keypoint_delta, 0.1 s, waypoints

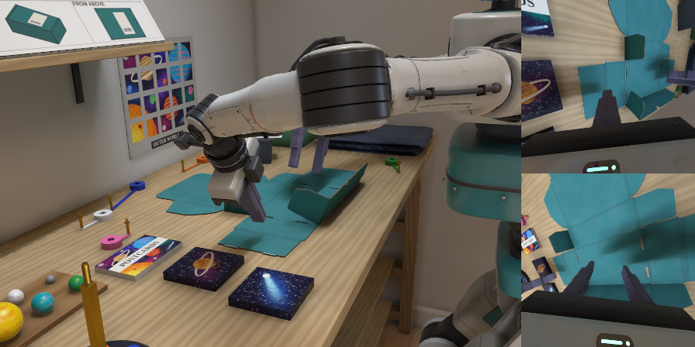R 93 337 1099, -23 92 -33, 75 38 54, 66. L -19 359 862, 24 83 51, 29 -56 77, 0. Base. Camera 1216, -1 31 95, 100 4 0

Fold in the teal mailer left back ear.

R534472458490528578528498509 L491524414496481523506489516 B500500500
